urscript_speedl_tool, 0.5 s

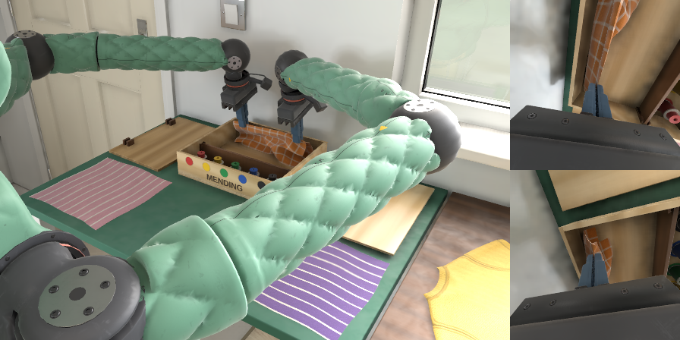R 117 582 1199, 11 98 17, -53 21 -82, 2. L -31 582 1298, 11 98 17, -53 20 -82, 2. Base. Camera 671, 0 50 87, 100 0 0

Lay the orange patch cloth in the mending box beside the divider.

speedl(in_tool([0.000, 0.052, 0.029, -0.09, 0.00, 0.00]), a=5) # right
rq_move(251) # right
speedl(in_tool([0.000, 0.053, 0.029, -0.08, -0.01, 0.00]), a=5) # left
rq_move(250) # left
set_base([0.000, 0.000, 0.000])
